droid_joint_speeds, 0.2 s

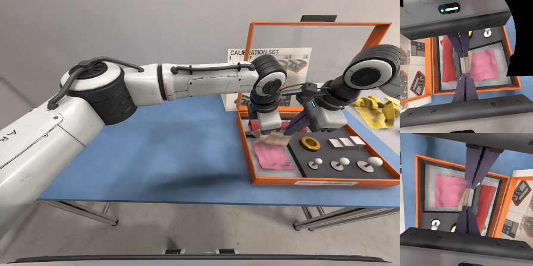R joints 91 68 -84 114 82 -86 -43, 475 -319 119, 27 0 -96, 96 -1 27, 2. L joints 94 -11 -91 70 83 -63 -11, 477 -239 120, 24 -41 -88, -96 1 -27, 3. Torso joints 344. Base. Head 0 48. Camera 149 0 471, 67 0 -74, 0 -100 0

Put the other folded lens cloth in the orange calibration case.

[-0.11, 0.17, -0.03, 0.29, -0.12, 0.13, 0.13, 0.99, -0.04, 0.05, -0.11, 0.30, -0.20, 0.08, 0.30, 0.98, 0.000, 0.000, 0.000, 0.00, 0.00, 0.00]
